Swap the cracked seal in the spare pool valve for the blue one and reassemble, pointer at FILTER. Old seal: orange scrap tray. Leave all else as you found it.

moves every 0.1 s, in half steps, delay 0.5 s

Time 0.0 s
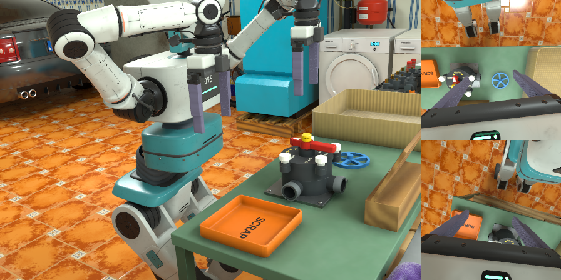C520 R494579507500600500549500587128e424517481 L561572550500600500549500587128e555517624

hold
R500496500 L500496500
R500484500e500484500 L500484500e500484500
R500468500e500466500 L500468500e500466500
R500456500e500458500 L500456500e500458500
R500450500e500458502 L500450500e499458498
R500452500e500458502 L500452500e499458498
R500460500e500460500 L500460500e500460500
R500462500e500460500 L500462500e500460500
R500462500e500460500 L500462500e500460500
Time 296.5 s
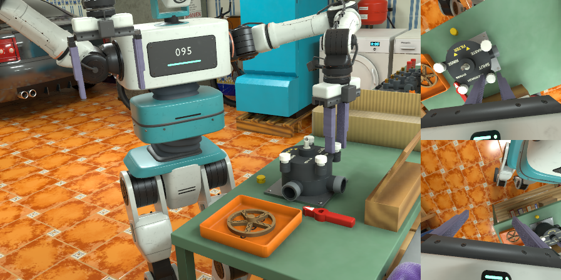C520 R437554501500600500592500539128e365491523 L570602507500600500572500569035e594527578

L502500500500474500500
L500498500500496500500
L500498498500512500500
L500498498500552500500
L500498498500590500500
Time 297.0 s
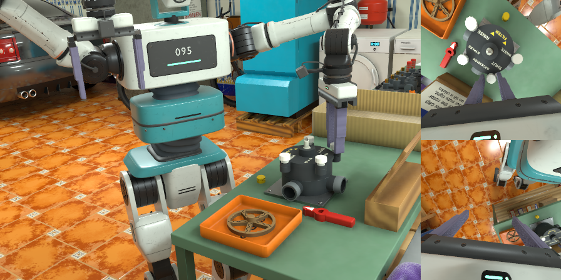C520 R436554501500600500592500539128e365492523 L570602507500600500474500596035e593525578

L500498498500606500500e502506500
L500498498500610500500
L500498498498610500500
L500498498498608500500e502506500
L500498498498608500500
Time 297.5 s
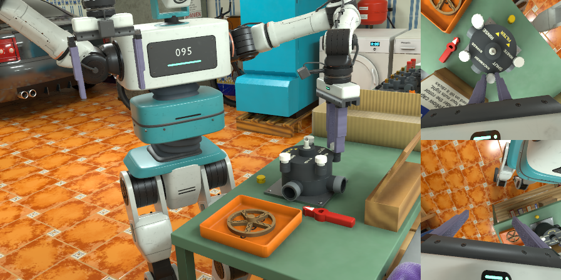C520 R437554501500600500592500539128e365492523 L570603507500600500494500600025e594526578

L500498498498610500500
L500498498498608500500e501504502
L500498498498608500500
L500498498498608500500
L500498498498608500500e501502502
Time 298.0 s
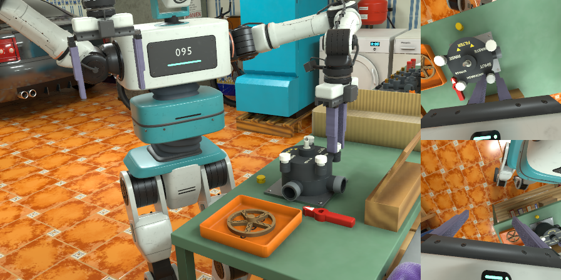C520 R437554501500600500592500539128e365491523 L570603507500600500577500564025e594528578

L500498498500610500500
L500498498500610500500
L500498498498608500500e501504502
L500498498500608500500
L500498498500608500500
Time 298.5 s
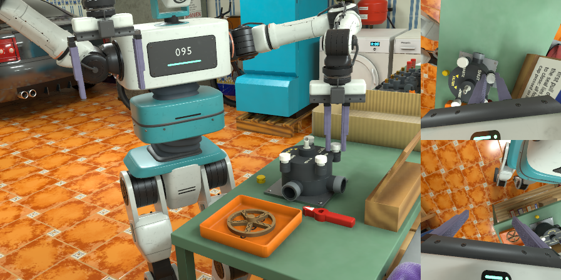C520 R437554501500600500592500539128e365491523 L570603507500600500590500457025e595530578

L500498498500608500500e501502502
L500498498500608500500
L500498498500608500500
L500498498500610500500e500502500
L500498498500610500500
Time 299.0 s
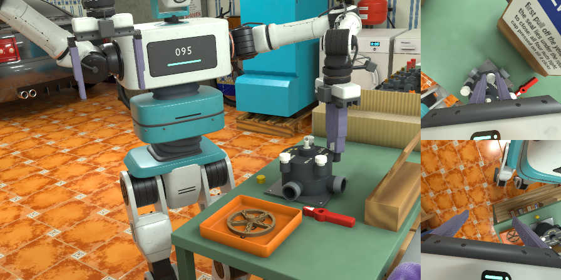C520 R436554501500600500592500539128e365491523 L570603507500600500519500402025e595531578

L500498498500608500500
L500498498500600500510e500500500
L500498498500562500500
L500498498500522500500
hold
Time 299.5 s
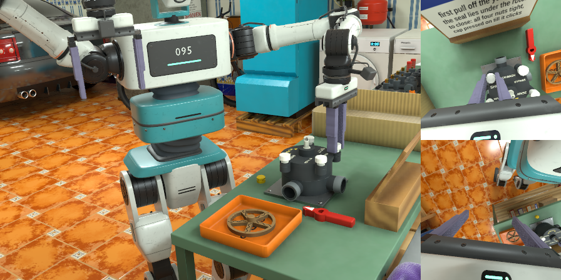C520 R437554501500600500592500539128e365491523 L570603507500600500418500443025e595533578

hold
hold
L500502502
hold
hold
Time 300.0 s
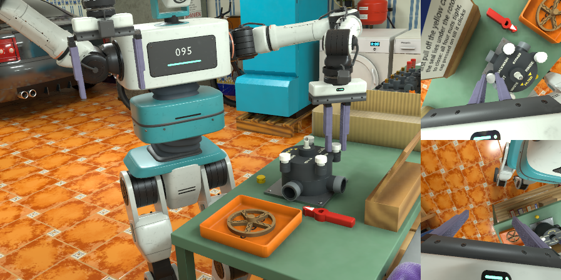C520 R437554501500600500592500539128e365491523 L570603507500600500400500498025e595533578

hold
L500500500500454500500
L500500500500408500500
L500500500500392500500e500492502
L500500500500392500500
L500500500500392500500
L500500500500392500500e500494502
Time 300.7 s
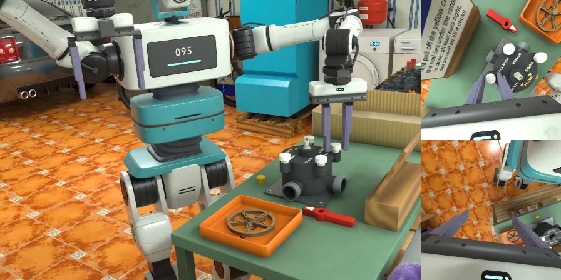C520 R436554501500600500592500539128e365491523 L570603507500600500400500493035e595533578

L500500500500392500500
L498500500500392500500
L500500500500392500500e498490500
L500500500500392500500
L500498500500392502500
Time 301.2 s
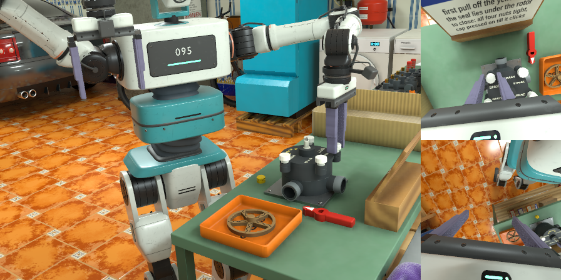C520 R436554501500600500592500539128e365491523 L570603507500600500445500416035e595532578

L500500500500392502500
L500500500502390500500e498490500
L500500500502390500500
L500500500500392500500
L500500500500392500500e498492500
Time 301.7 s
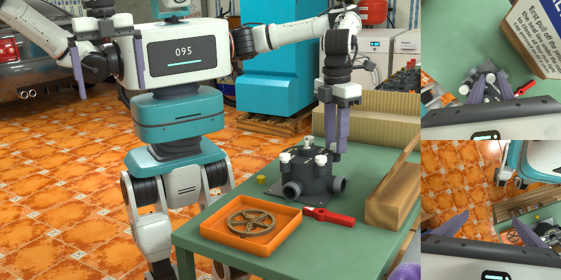C520 R436554501500600500592500539128e365491523 L570603507500600500553499415035e595530578

L500500500500392500500
L500500500500392500500
L500500500500392500500e498494500
L500500500500392502500
L500500500500392502500e498488501
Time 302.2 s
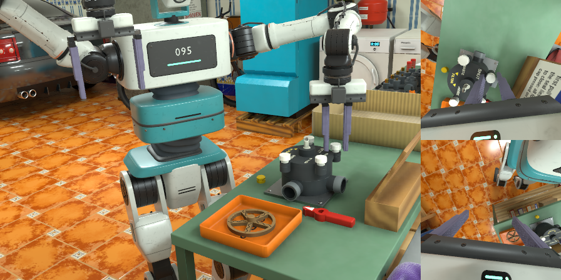C520 R436554501500600500592500539128e365491523 L570603507500600500600500503035e594529578

L500500500500392500500
L500498500500392500500
L500500502500398500465
L500500500500434500500
L500500500500474500500e498492500
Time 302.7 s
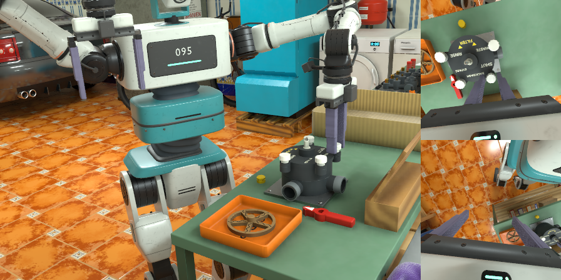C520 R436554501500600500592500539128e365491523 L570603507500600500548500588035e594527578

L500500500500496500500
L500500498500512500500
L500500498500552500500
L500500498500590500500
L500500498500606500500e501504502
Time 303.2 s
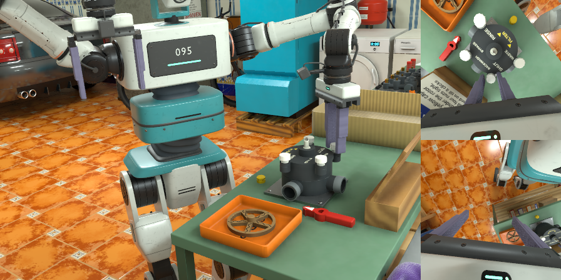C520 R437554501500600500592500539128e365491523 L570602507500600500469500595028e593525578

L500500498500610500500
L500500498500610500500
L500500498500608500500e502506500
L500500498500608500500
L500500498500610500500
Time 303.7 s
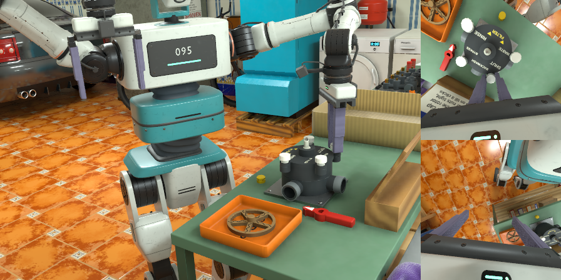C520 R436554501500600500592500539128e365491523 L570603507500600500514500599025e594526578

L500500498500610500500e500506498
L500500498500608500500
L500500498500608500500
L500500498500610500500e501504502
L500500498500610500500
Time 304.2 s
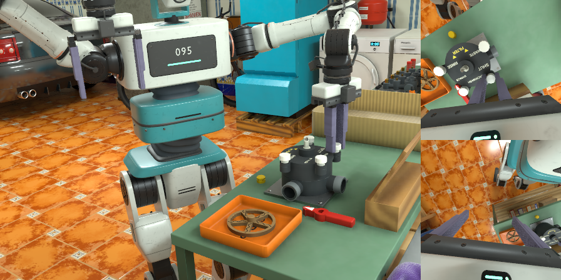C520 R436554501500600500592500539128e365491523 L570603507500600500593500538025e594529578

L500500498500608500500
L500500498500608500500e501502502
L500500498500610500500
L500500498500608500500
L500500498500608500500e500506498
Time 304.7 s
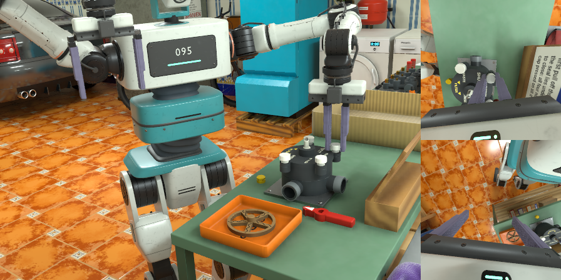C520 R436554501500600500592500539128e365492523 L570603507500600500579500439025e595530578

L500500500500608500500
L500500500500608500500
L500500500500610500500e500502500
L500500500500610500500
L500500500500608500500
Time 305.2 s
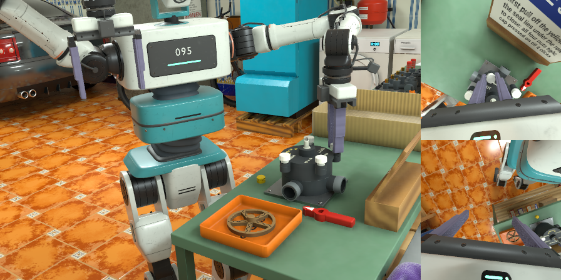C520 R437554501500600500592500539128e365491523 L570603507500600500488500401025e595532578

L500500500500600500510e500500500
L500500500500562500500
L500500500500522500500
hold
hold
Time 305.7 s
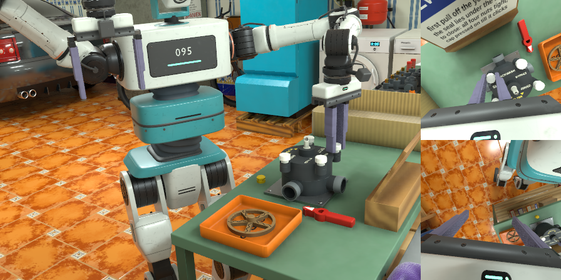C520 R436554501500600500592500539128e365492523 L570603507500600500413500452025e595533578

hold
L500500500500452500500
L500502500500406500500
L500502500500394500500e500492502
L500500500500392500500
L500498500500392500500
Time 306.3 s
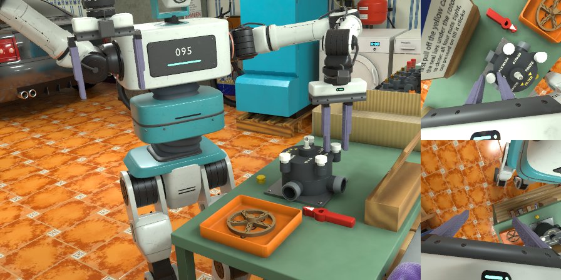C520 R436554501500600500592500539128e365491523 L570603507500600500400500498035e595533578

L500500500500392500500
L500500500500392500500e498492500
L500500500500392500500
L498500500500392500500
L500500500500392500500e500492502
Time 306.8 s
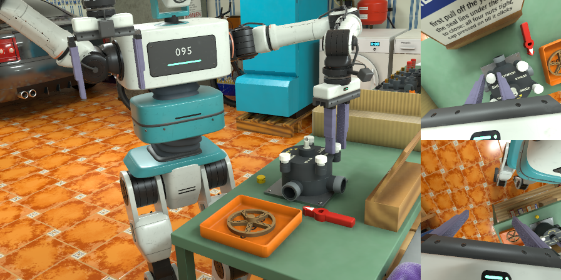C520 R437554501500600500592500539128e365491523 L570603507500600500429500429035e595532578

L500500500500392500500
L500498500500392500500
L500500500500392500500e500494502
L500500500500390502500
L500500500500390502500e498492500
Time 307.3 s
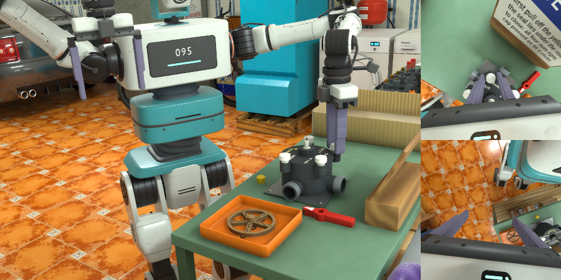C520 R436554501500600500592500539128e365492523 L570603507500600500535500406035e595531578

L500500500500392500500
L500500500500392500500
L500500500500392500500e498492500
L500500500500392502500
L500500500500392502500e498490500
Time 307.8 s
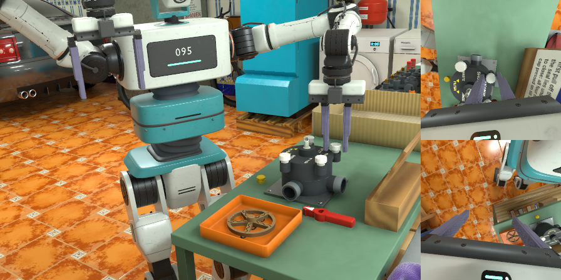C520 R436554501500600500592500539128e365491523 L570603507500600500599500483035e594529578

L500500500500392500500
L500500498500392500500
L500500500500392500500e498490501
L500500500500398502500
L500498500500438502500
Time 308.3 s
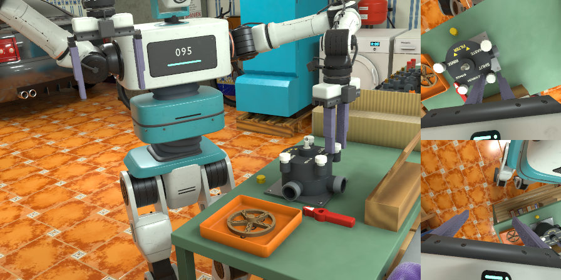C520 R436554501500600500592500539128e365491523 L570603507500600500565500576035e594527578

L500500500500480500500
hold
L500500500500500500465
hold
hold
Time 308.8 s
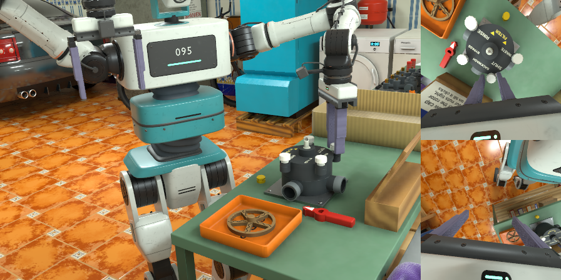C520 R436554501500600500592500539128e365491523 L570603507500600500479500598035e593525578

hold
hold
hold
L500500498500508500500
L500500498500546500500
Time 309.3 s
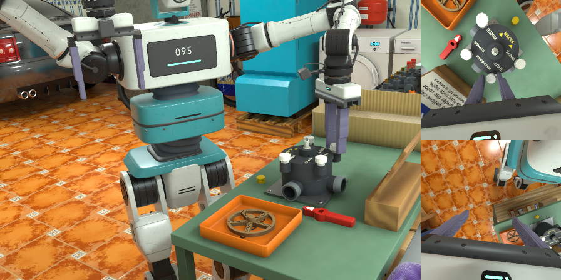C520 R437554501500600500592500539128e365491523 L570603507500600500470500595032e594525578

L500500498500588500500e500504498
L500500498500606500500
L500500498500610500500
L500500498500610500500e502508500
L500500498500610500500
L500500498498610500500e501504502
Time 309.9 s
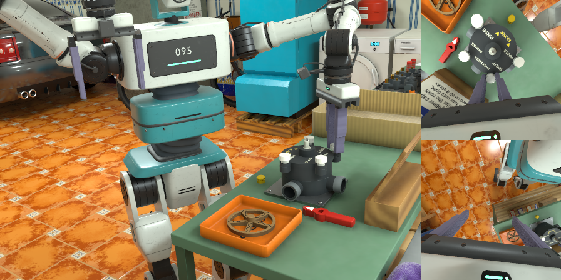C520 R436554501500600500592500539128e365491523 L570603507500600500485500599025e594526578

L500500498498610500500
L500500498500608500500
L500500498500608500500e501502502
L500500498498608500500
L500502498498608500500
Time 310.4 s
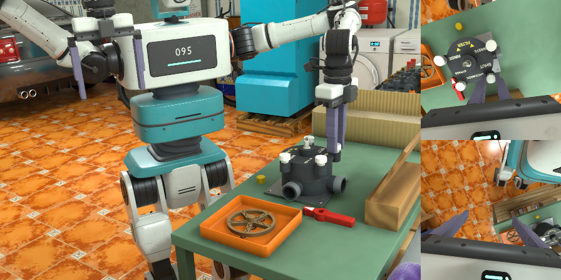C520 R436554501500600500592500539128e365491523 L570603507500600500583500556025e594528578

L500500498500608500500
L500500498500608500500e500500500
L500500498500610500500
L500500498500610500500
L500500498500608500500
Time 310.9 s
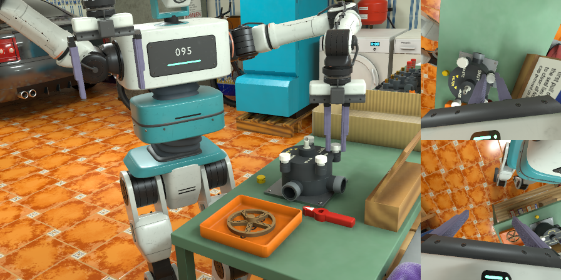C520 R436554501500600500592500539128e365491523 L570603507500600500590500457025e595530578

L500500498500608500500e501502502
L500500498500608500500
L500500498500608500500
L500500498500608500500e500502500
L500500500500608500500
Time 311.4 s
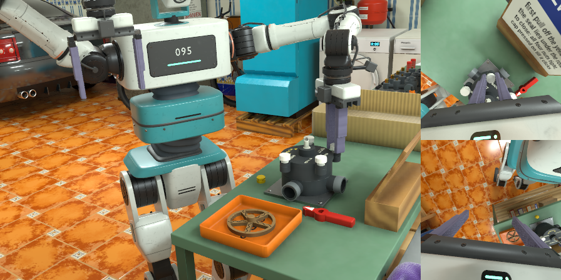C520 R436554501500600500592500539128e365491523 L570603507500600500508500400025e595532578

L500500498500610500500
L500500498500604500517e500500500
L500500500500566500500
hold
hold
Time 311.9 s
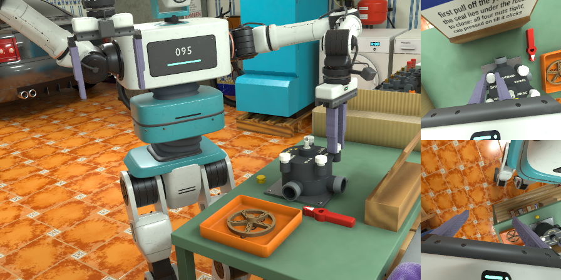C520 R436554501500600500592500539128e365492523 L570603507500600500419500442025e595533578

hold
hold
L498482500
L499464498500494500500
L493462486500462500500
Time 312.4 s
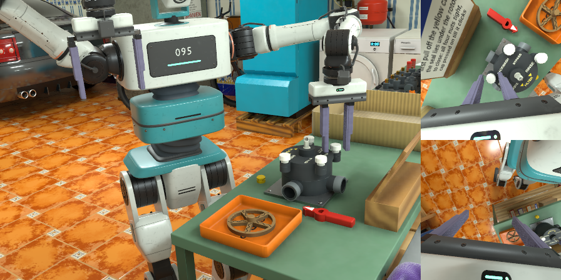C520 R436554501500600500592500539128e365492523 L570603507500600500400500497042e595533578

L485470471500424500506
L478478457500404500500e479480460
L476486448500398500500e474480450
L475490446500394500500e470484447
L475496446500394500500e468488448
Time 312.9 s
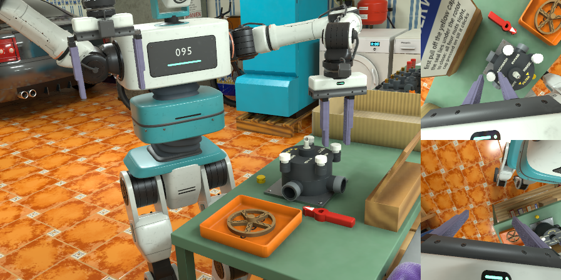C520 R437554501500600500592500539128e365492523 L570597506500600500401500485042e594531577

L475496444500394500500e465490450
L473496444498392500500e463490451
L473500446498392500500e462494453
L475506446500394500500e458498452
L476516448500392500500e458502454
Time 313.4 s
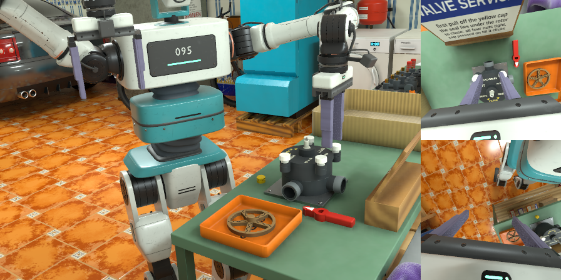C520 R436554501500600500592500539128e365491523 L563593492500600500457500410048e587527563

L477528453498392500500e461508457
L481538460498392500500e468514465
L486546467498394500500e472518470
L489554477500394500500e479522478
L492558483500394500500e484522483
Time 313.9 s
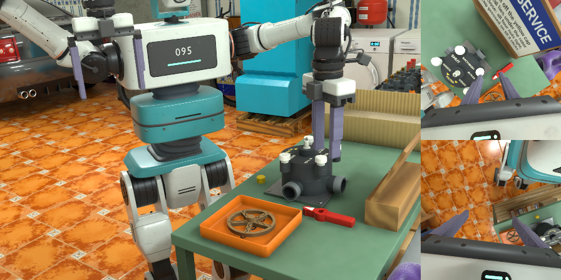C520 R436554501500600500592500539128e365491523 L556594477500600501556501417048e575525549

L495560488498394500500e489520487
L498558491498394500500e494522492
L499550496500396502500e495518495
L500536498500404502500
L500520500500440500500
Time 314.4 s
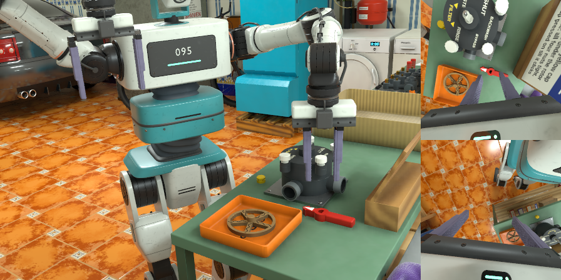C520 R436554501500600500592500539128e365491523 L552606469500600501600500494048e569529542

hold
L500500500498498500500
L500498500
L500498500500500500500
hold
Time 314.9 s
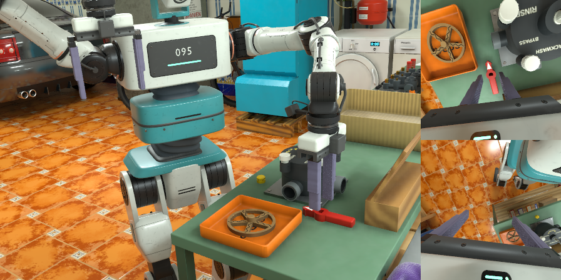C520 R437554501500600500592500539128e365492523 L552620468500600500562500579048e566535539

L500504500
L500518500
L500532500
L500534500
L500530500
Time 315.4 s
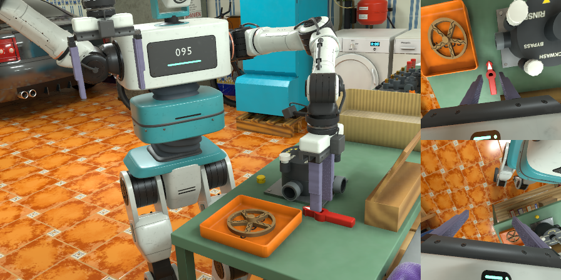C520 R437554501500600500592500539128e365492523 L551619468500600500561500579048e566535539

L500516500
L500506500
hold
L500500500500500500460
L500500500500500500460
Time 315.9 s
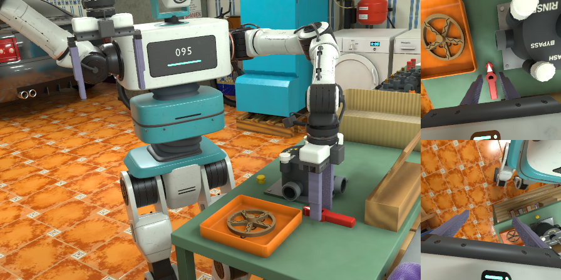C520 R437554501500600500592500539128e365492523 L551626468500600500561500579048e566538539

L500500500500500500460
hold
hold
L500500500500500500469
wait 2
L500478500
L500452502
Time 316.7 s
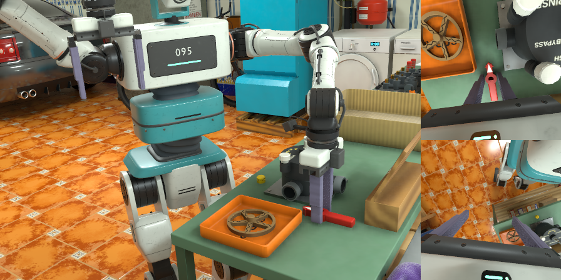C520 R437554501500600500592500539128e365492523 L552627468500600500561500579031e566540539

L500424502e502454507
L500406500
L500398500
L501396502
L501396504e491450510
L499396506e486450507
